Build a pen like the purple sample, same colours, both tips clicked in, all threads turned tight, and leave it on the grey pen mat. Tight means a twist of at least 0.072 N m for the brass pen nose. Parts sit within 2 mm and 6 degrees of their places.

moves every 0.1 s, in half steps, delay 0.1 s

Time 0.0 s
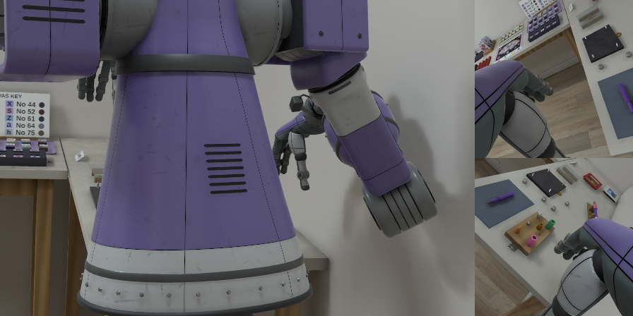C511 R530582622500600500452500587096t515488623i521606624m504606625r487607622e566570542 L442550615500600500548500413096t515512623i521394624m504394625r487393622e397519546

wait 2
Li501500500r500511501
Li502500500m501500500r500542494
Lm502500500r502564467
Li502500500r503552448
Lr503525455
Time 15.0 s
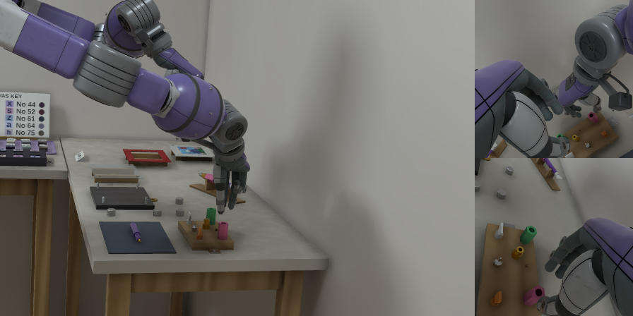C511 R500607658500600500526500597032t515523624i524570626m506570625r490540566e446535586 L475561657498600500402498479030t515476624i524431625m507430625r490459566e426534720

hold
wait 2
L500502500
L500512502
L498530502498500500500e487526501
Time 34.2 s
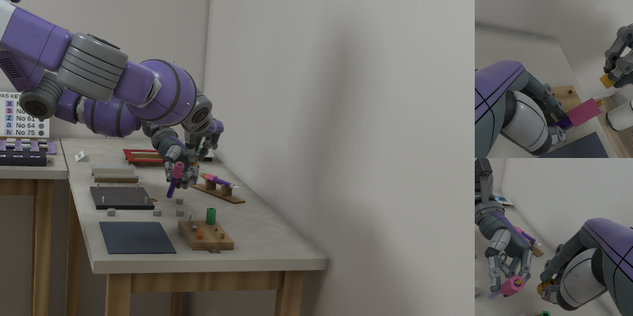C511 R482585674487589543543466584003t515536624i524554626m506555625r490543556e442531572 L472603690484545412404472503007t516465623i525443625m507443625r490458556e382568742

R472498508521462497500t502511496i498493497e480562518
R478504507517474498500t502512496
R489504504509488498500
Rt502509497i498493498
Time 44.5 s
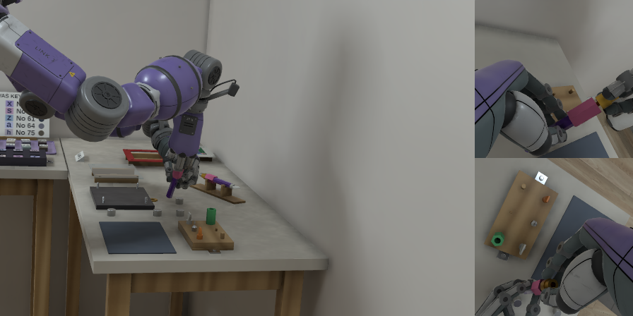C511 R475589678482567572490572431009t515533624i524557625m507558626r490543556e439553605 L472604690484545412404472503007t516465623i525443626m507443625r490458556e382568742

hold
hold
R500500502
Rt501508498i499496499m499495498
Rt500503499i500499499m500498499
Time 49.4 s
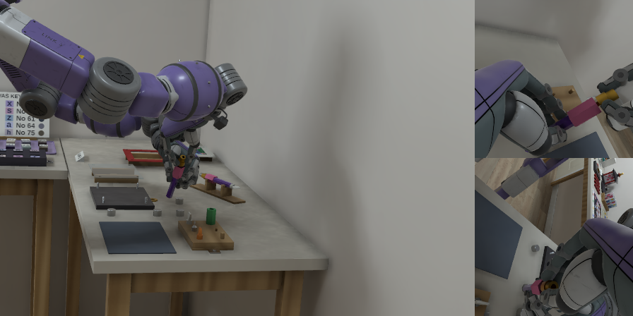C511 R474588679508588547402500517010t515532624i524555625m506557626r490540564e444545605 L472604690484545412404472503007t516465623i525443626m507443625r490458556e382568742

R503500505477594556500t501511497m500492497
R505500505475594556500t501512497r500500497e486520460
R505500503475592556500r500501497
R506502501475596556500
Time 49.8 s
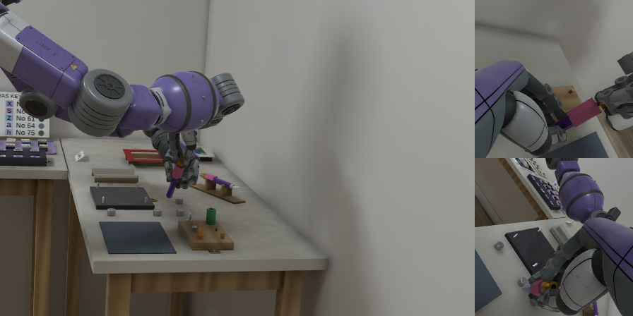C511 R475588679495596529442474578009t515531624i523555625m506557626r490540561e441550599 L472603690484545412404472503007t516465623i525443626m507443625r490458556e382568742

R506502501477596554500m499491496r500501497
R506504499477592554500
R506506499477594556500
R504504499475596558500t500511497r500501499e497492469
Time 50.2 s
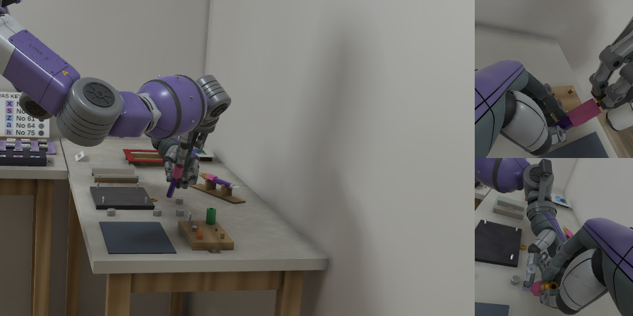C511 R475588679473594523516481597009t515532624i523555625m506557626r490542557e438553590 L471603690484545412404472503007t516465623i525443626m507443625r490458556e382569742

R503504497475594556500
R503504497477592556500
R503506497477594556500
R501506496475594556500
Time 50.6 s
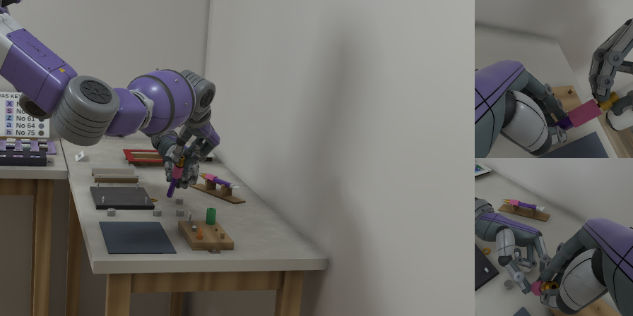C511 R476589679454583533576517563009t514532624i523554625m506557626r490543556e438552585 L471603690484545412404472503007t515465623i525443625m507443625r490458556e382569742

R499504496475594558500
R497504495475596558500i500498500r500501500
R497504497475596558500
R495504497475592556500e509496541
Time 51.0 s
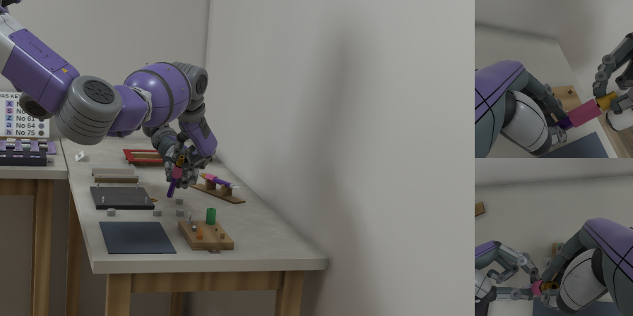C511 R476589679453570554582557497009t514532624i523554625m506557626r490543556e439552589 L472603690484545412404472503007t515465623i525443625m507442625r490458556e382569742

R493502496475592556500
R492502498475594558500
R492502500477594558500m500490495
R491500502477586554500
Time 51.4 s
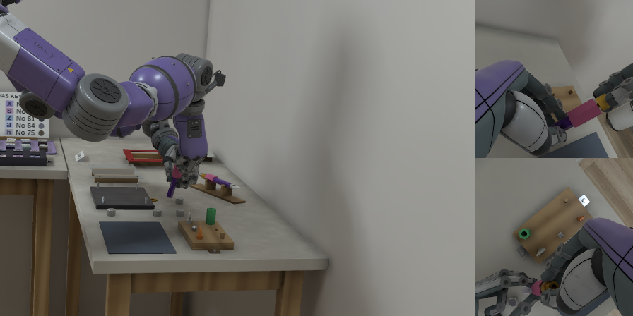C511 R476589678469564570531576443009t514532624i524554625m506557626r490543556e440552598 L472603690484545412404472503007t515465623i525443626m507443625r490458556e382568742

R491500502486556536500
R495500503495522515500
R498500502
hold
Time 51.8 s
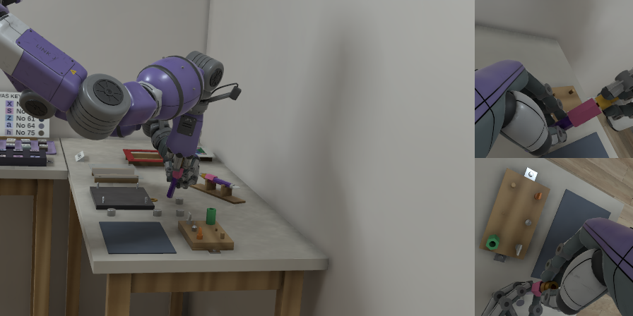C511 R475589678483566573485572432009t514532624i524554625m506557626r490543556e440552604 L472603690484545412404472503007t515465623i525443626m507443625r490458556e382568742

hold
Rt501508497i500499499m499492496
R500500502500496498500t500503499i500499500m500497499
R500500502503488495500t500499500i500501500m500501500
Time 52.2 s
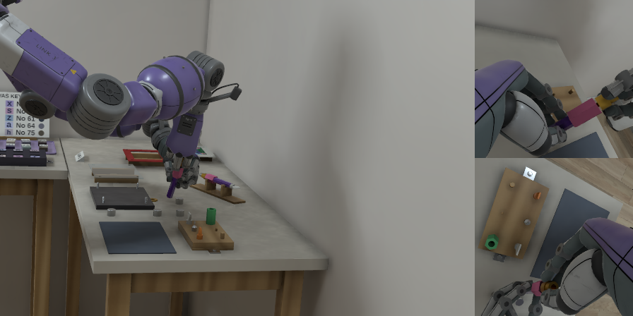C511 R475589678483566573485572432009t514531624i524554625m506557626r490543556e440552604 L472603690484545412404472503007t515465623i525443625m507443625r490458556e382568742

R502500502507476487500t500499500i500502500m500502500e503494486
R503502503513448468500t500498500i500502500m500503500
R505502503521422453500t500498500i500503500m500503500
R505500503524410448500t500495500i500507500m500507500r500499501
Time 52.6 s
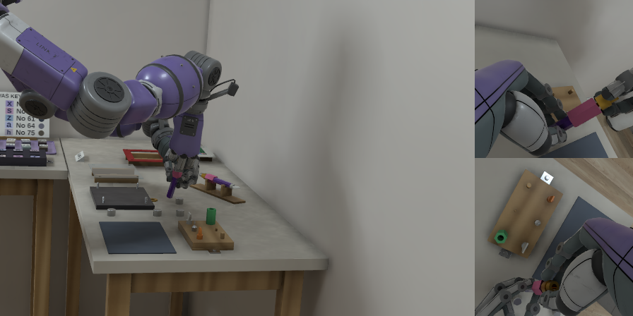C511 R475589679476565572508576435013t514529624i524556625m506559626r490543556e441551601 L472603690484545412404473503007t515465623i525443625m507442625r490458556e382568742

R505498503524408446500t500497500i500510500m500508500r500498505
R503498505525406444500t501500500i500507500m500508500r500499505e495498452
R503498505525406444500t501503500i500503500m500504500r500499505
R503496505525408444500m500499500r500499505
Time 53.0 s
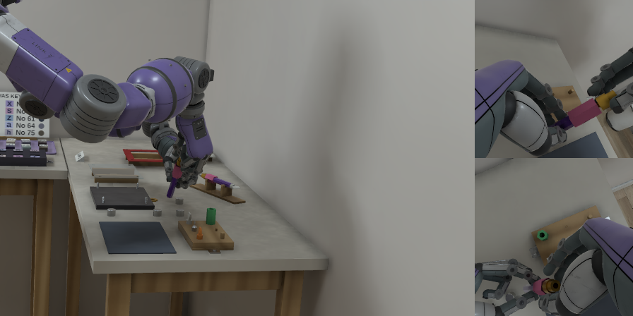C511 R475589679456567560570567476025t514526624i524565625m506566626r490542560e440551592 L472603690484545412404472503007t515465623i525443626m507443625r490458556e382568742

R501496504525406442500
R497496505525408444500r500499503
R497496505525406444500
R497498503523408444500
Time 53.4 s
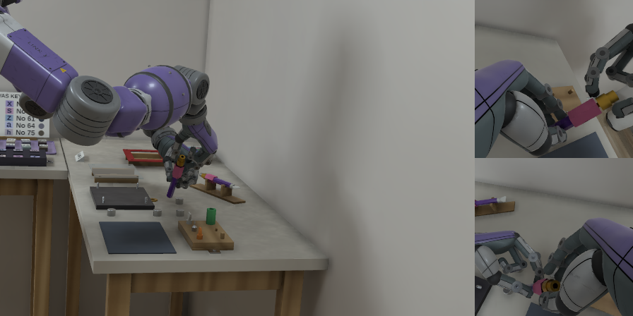C511 R475589680452578539585531543022t515529624i524565625m506566626r490541565e438552586 L472603690484545412404472503007t515465623i525443626m507443625r490458556e382568742

R498498502523408444500r500500501
R495498503524408446500
R494496501524406446500
R494498501525406444500
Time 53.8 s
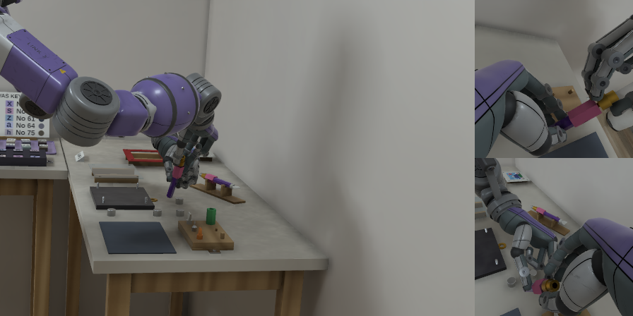C511 R475589680465590525542492590022t515529624i524565625m506565626r490540566e438552587 L472603690484545412404472503007t515465623i525443626m507443625r490458556e382568742

R494498499525408442500
R492500498523406442500
R495500497523404444500
R495502497523406444500e519474541
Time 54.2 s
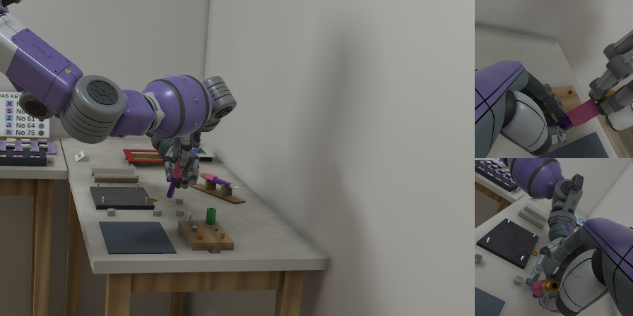C511 R474588679488596525467472590022t515529624i524565625m506565626r490540566e440552595 L472603690484545412404472503007t515465623i525443626m507443625r490458556e382568742

R495502495523406444500
R497502493523408444500
R499504496523406444500
R499504496523408446500
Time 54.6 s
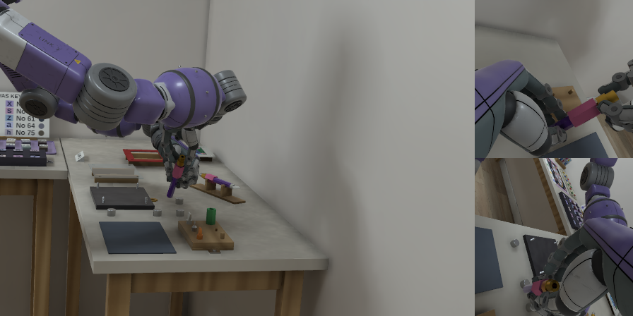C511 R474589679506591540410488541022t515529624i524565625m506565626r490540566e443547603 L472603690484545412404472503007t515465623i525443626m507443625r490458556e382568742

R501502494522412448500
R501502496514444466500
hold
hold
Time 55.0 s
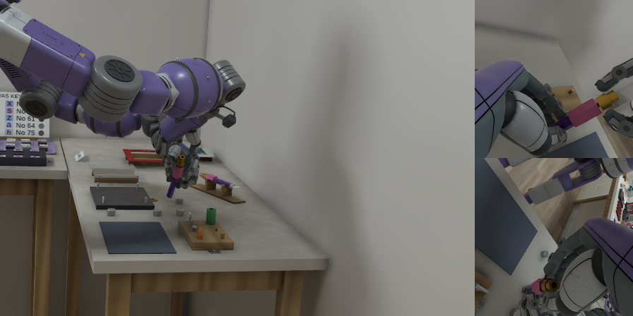C511 R474589679508582557403519485022t515529624i524565625m506565626r490540566e445544606 L472603690484545412404472503007t515465623i525443626m507443625r490458556e382568742

hold
Rt500505500i500496500m500495500
hold
R500500500500502500500i500496500m500494500
Rt500499500i500495500m500494500
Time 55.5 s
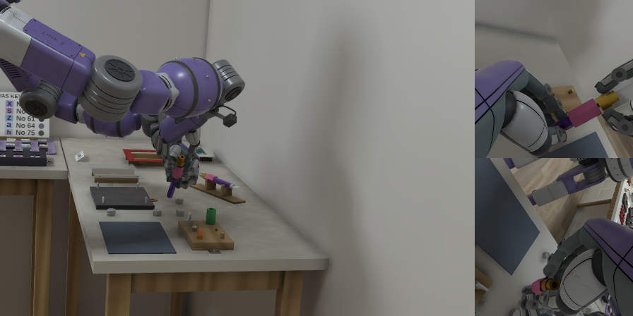C511 R474589679508582557403520484016t515531624i524562625m506562626r490540566e445544606 L472603690484545412404472503007t515465623i525443625m507442625r490458556e382568742

R498500500500502502500m500494500
R498500500500504502500i500495500m500500499
R500500502497508505500i500495500
R502498502495518511500i500495500
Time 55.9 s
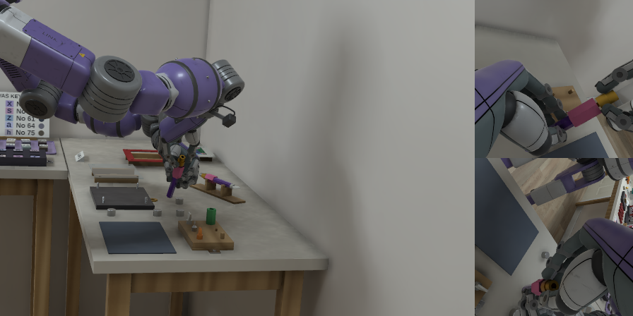C511 R474589679508582557403519486013t515529625i524558625m506558626r490540566e445544605 L472603690484545412404472503007t515465623i525443626m507443625r490458556e382568742

R501498504488548528500t500505499i499499499m500497499e499502494
R499498504482578545500t501509498i499498499m500495499r500500498
R501498504478590552500t501508498i499499499r500500497
R503496505477592556500i499498499
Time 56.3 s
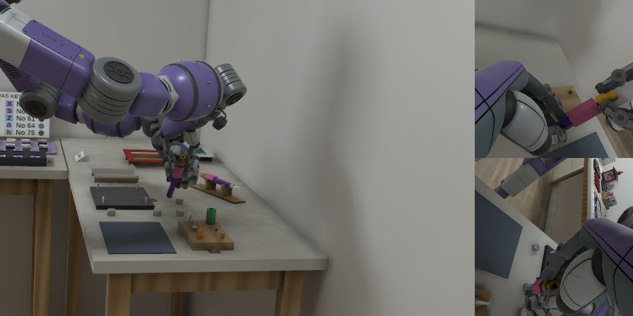C511 R474589679509588546402500519011t514531624i524556625m506558625r490540566e444545604 L472603690484545412404472503007t515465623i525443625m507443625r490458556e382568742

R503498507477594556500t501508498i499497498m500495498r500500497
R505500505477594554500t501508498i499496498r500500497e485520460
R505500503477594556500t502510498m500494498
R506500501477594556500t502511497i499496499r500500497
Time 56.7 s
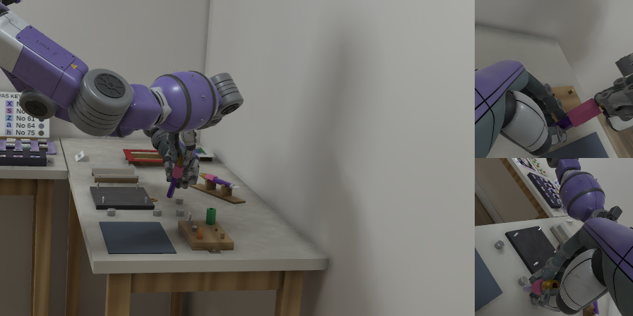C511 R474589680496596528443475578009t515532624i524556625m507558625r490540562e441550598 L472603690484545412404472503007t516465623i525443626m507443625r490458556e382568742

R506502501477596556500m499494497
R506502501477592554500r500501497
R504502501477596556500i499495498
R504502499477596556500e497492469
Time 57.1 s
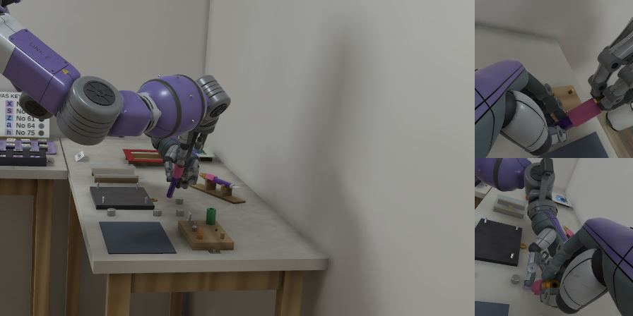C511 R475589680473594522516482597009t515533624i524556625m506557625r490541559e438552590 L472603690484545412404472503007t516465623i525443626m507443625r490458556e382568742

R505504497477596556500r500501498
R505504497477596556500
R503504497477594556500
R501504496477596556500
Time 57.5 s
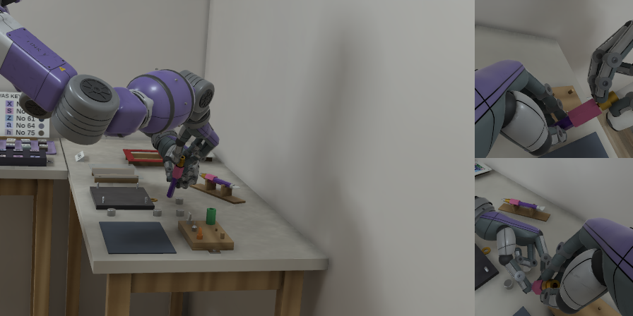C511 R475589679455583533576516563009t515533624i524555625m506557625r490542556e438551585 L472603690484545412404472503007t515465623i525443626m507443625r490458556e382568742

R501504496477594556500
R499504494477596556500
R499502496475596556500e511496535
R497502495475594556500
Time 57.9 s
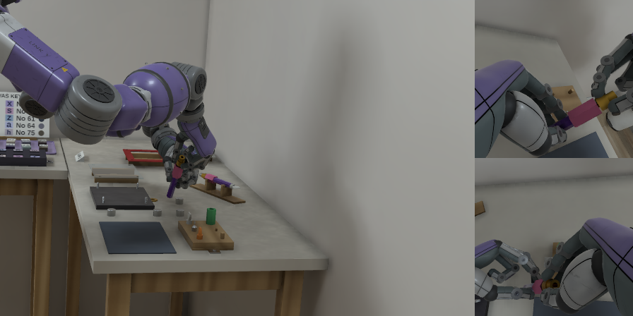C511 R475589679453570554582557497009t515533624i524555625m506557625r490542556e439552589 L472603690484545412404472503007t515465623i525443626m507442625r490458556e382568742

R495502497477594556500
R495502497477596558500
R493502496475594556500
R494500499476586552500e505496542
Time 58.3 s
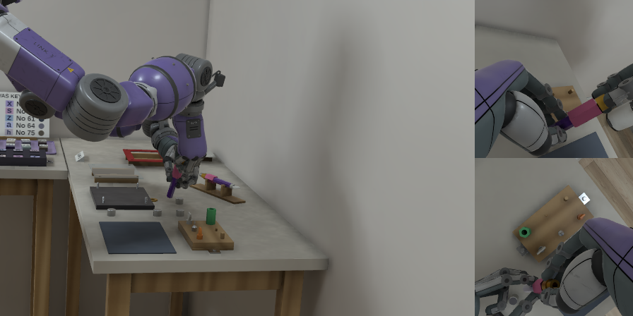C511 R475589679469564570530577443009t515533624i524555625m506557625r490542556e440552598 L472603690484545412404472503007t515465623i525443626m507443625r490458556e382568742

R496500501484556533500
hold
Rt501508498i499497499r500501500
Rt501506498i499498499
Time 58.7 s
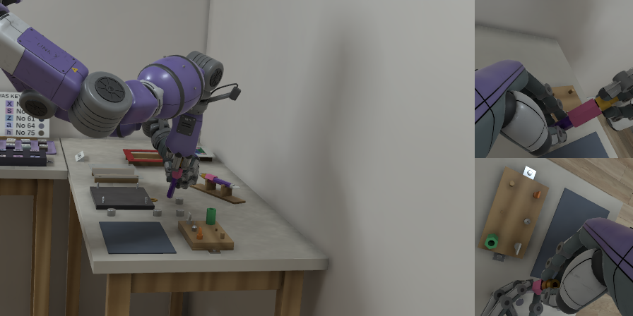C511 R475589679483566573485571431009t515533624i524556625m506557625r490542556e441551604 L472603690484545412404472503007t515465623i525443625m507442625r490458556e382568742

R500500500t500505499i499498500m500496499
Rt500502500i500499500m500499500r500499500
R500500500502498498500t501500500i501500500m500501500r500499500
R500500500504488493500t500499500i500501500m500502500
R502502500505476485500t500499500i500502500m500502500
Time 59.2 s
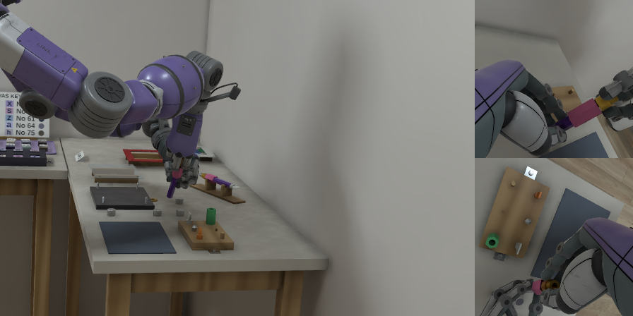C511 R475589679482566573487572432011t515531625i524556625m506558625r490542556e441551604 L472603690484545412404472503007t515465623i525443625m507442625r490458556e382568742

R504502501513448470500t500498500i500503500m500503500
R505500503520422455500t500496500i500505500m500504500
R505500503522410448500m500505500
R505500503523406444500t500499500i500502500m500505500
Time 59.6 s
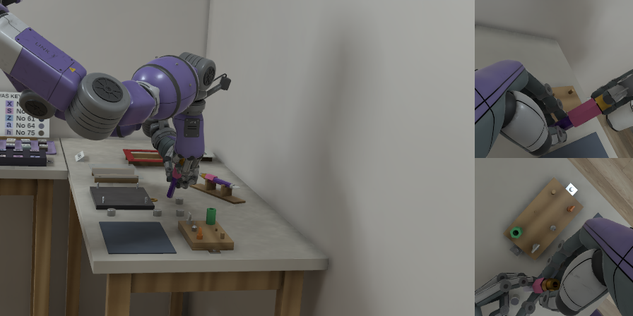C511 R475589679468565569534576445017t515528625i524561625m506561625r490542556e441551599 L472603690484545412404472503007t515465623i525443626m507443625r490458556e382568742

R503498505525406444500e494496454
R503498505525406444500
R503496507525406444500
R501498506523406446500i500502500r500499504
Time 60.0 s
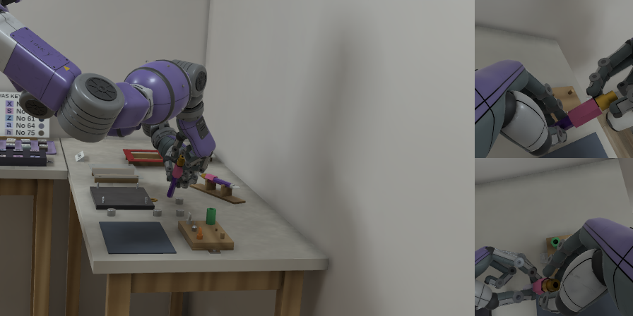C511 R475589679453571552583555500020t515528625i524562625m506565625r490542556e439551590 L472603690484545412404472503007t515465623i525443626m507443625r490458556e382568742

R499496506523406444500t500501500r500498506
R497496503525408444500i500502500r500498508
R497496503525406444500
R495496503524406446500i500501500r500500504
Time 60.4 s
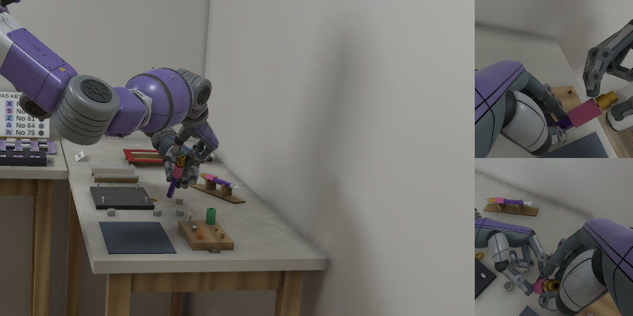C511 R475589680455583532575515565021t515529625i524564625m506565625r490540563e438551586 L472603690484545412404472503007t515465623i525443626m507443625r490458556e382568742

R495496503523408446500
R494498501523408444500
R494498501525404442500r500500501
R494500499523404444500
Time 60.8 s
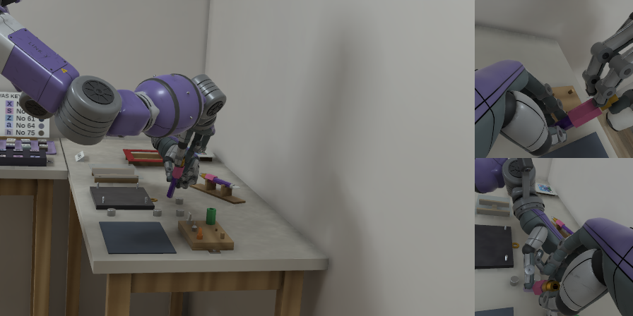C511 R475589680474594522515481597021t515529625i524564625m506565625r490540565e438552589 L472603690484545412404472503007t515465623i525443626m507443625r490458556e382568742

R494500499523406444500
R493500496523406444500
R495502495523406446500e518476537
R495502495523406444500
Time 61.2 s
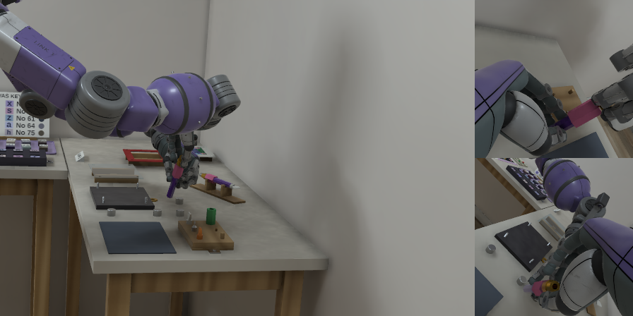C511 R474589680496596529441475577021t515529625i524565625m506565625r490540566e441550597 L472603690484545412404472503007t515465623i525443626m507443625r490458556e382568742

R497502495523408444500
R499502496523404444500
R499504494523406446500
R501504494522412448500
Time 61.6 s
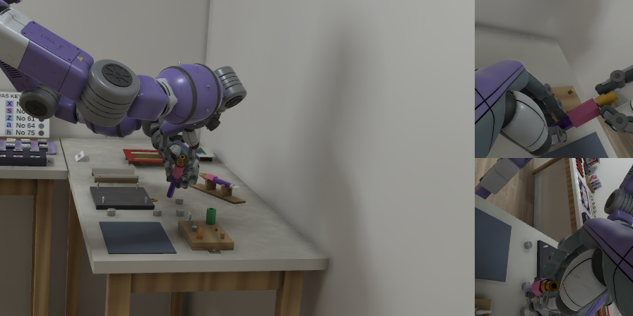C511 R474589679508588547401501516021t515529625i524565625m506565625r490540566e444546604 L472603690484545412404472503007t515465623i525443626m507443625r490458556e382568742

R501502496514444466500
hold
hold
hold
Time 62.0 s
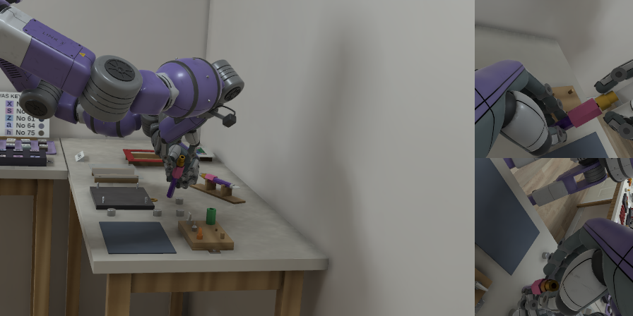C511 R474589679508582557403520484021t515529625i524565625m506565625r490540566e445544605 L472603690484545412404472503007t515465623i525443626m507443625r490458556e382568742

Rt500506500i499495500m500496500
R500500500498502500500
Rt500506500i500495500m500496500
Rt500499499i500495500m500496500
R500500502500502502500i500499500m500496500
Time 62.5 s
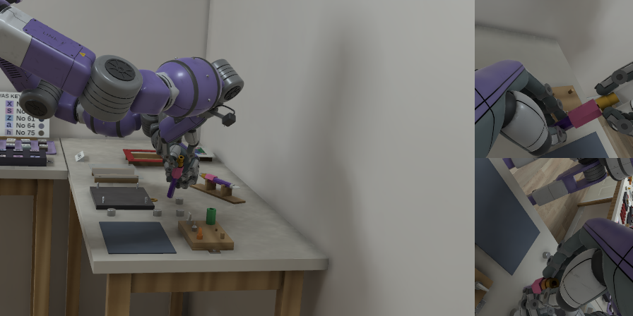C511 R474589679508582556403520485013t515533625i524560626m506561625r490540566e445544605 L471603690484545412404472503007t515465623i525443625m507442625r490458556e382568742

Rm500496500
R500500500497508505500i500501500m500496500
R500500500495518511500t500502500i500499500m501500500e500496498
R499498504488548528500t501507499i500496499m500499499r500500499
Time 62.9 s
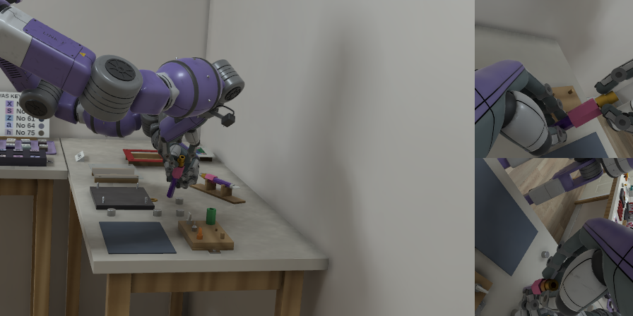C511 R474589679508583555402517489013t515530624i524559626m506557625r490540566e445544606 L472603690484545412404472503007t515465623i525443626m507443625r490458556e382568742

R501498504482578545500r500500497
R501498506478592552500m500498499
R501498504477594554500i499497499m500497499r500500497
R503498505477594554500t501506498r500500497e488520464
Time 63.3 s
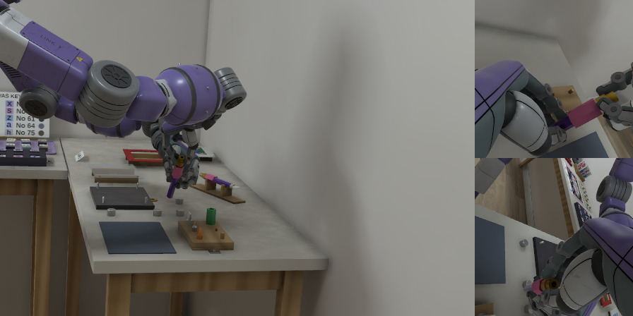C511 R474589679506592538411488543010t514532624i524558625m506558625r490540563e444546604 L472603690484545412404472503007t515465623i525443625m507442625r490458556e382568742

R505500505477596556500t502508498i499496499
R505498503477594554500t502509497m500496498r500500497
R503500503477594554500t502509497i499495498r500501497
R506500501477596554500e488508454
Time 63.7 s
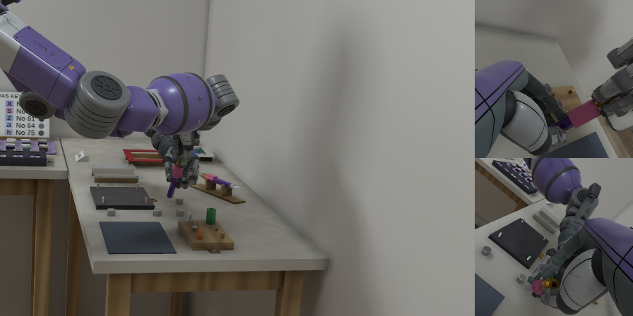C511 R475589680488597523470474592009t514533624i524557625m506557625r490540560e441550596 L472603690484545412404472503007t515465623i525443625m507442625r490458556e382568742

R506502501477594554500t502510498i499494498m499494498r500501497
R506502499477594554500r500501498
R504504499477594556500
R505504497477594554500
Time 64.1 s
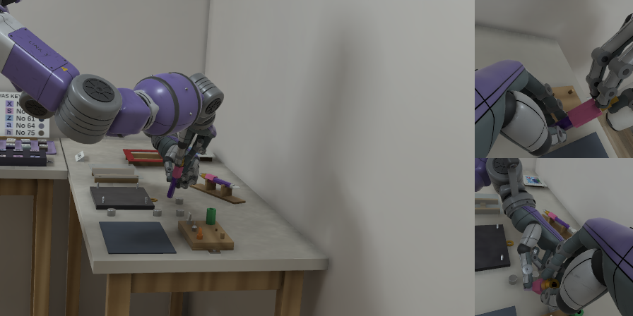C511 R475589680465591523544494590009t514533624i524557625m506557625r490542557e439551588 L472603690484545412404472503007t515465623i525443625m507442625r490458556e382568742

R503504497477594554500r500501499
R503504497477598556500
R501504496477598556500
R501504496477598556500
